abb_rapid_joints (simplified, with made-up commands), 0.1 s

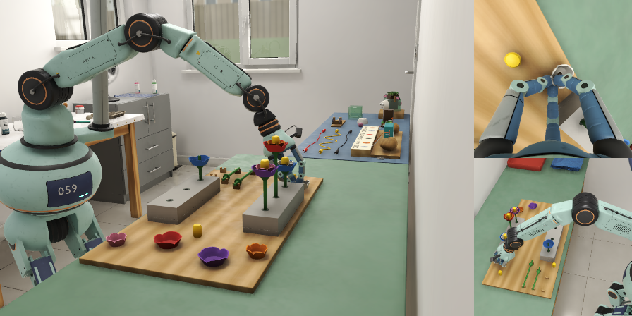R joints -31 53 68 -19 27 85, 623 366 37, 41 15 -90, 72 -66 22, 2, tips 0 -9 146, 8 5 146, -7 4 146. Torso joints 255. Base. Camera 1316 -598 406, -67 70 -25, 73 68 -3
MoveAbsJ [-30.8,53.2,67.6,-19.1,26.9,84.5], v10, fine, tool0;
g_MoveTo 1.7;
Set_thumb [0.0,-8.8,145.9];
Set_index [8.3,4.5,146.2];
Set_middle [-7.4,3.6,146.4];
Set_torso [255.1];
Set_base [0.0,0.0,0.0];

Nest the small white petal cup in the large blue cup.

MoveAbsJ [-30.8,51.7,68.6,-18.7,27.4,84.1], v80, fine, tool0;
g_MoveTo 0.0;
Set_thumb [0.0,-6.6,144.8];
Set_index [3.9,2.0,143.5];
Set_middle [-3.4,2.6,144.4];
